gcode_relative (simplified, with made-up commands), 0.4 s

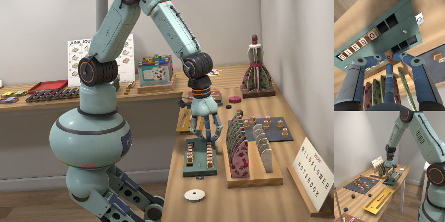R 397 -231 59, 5 2 -100, 84 54 5, 22, tips 0 -19 146, 17 10 147, -17 10 146. Base. Camera 525 -1549 604, -18 93 -31, 98 16 -11

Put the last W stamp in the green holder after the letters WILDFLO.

G91 G1 X17.3 Y51.6 Z55.9 A0.1 B1.5 C8.7 S22.2
